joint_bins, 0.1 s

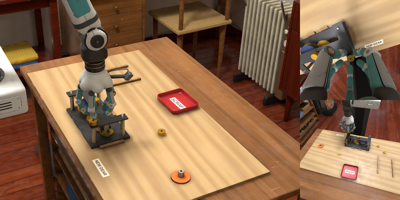R joints 4 18 141 0 21 161, 390 -25 900, 1 0 -100, -97 -26 0, 38, tips 0 -27 146, 25 -8 146, 16 22 147, -16 22 147, -26 -8 147. Torso joints 724. Base. Camera -70 -1248 1748, 39 75 -53, 89 -46 1

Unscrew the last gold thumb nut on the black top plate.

128 128 130 128 127 135 61 128 128 128 128 128 128 128 128 128 128 128 128 128 128 128 128 128 128 128
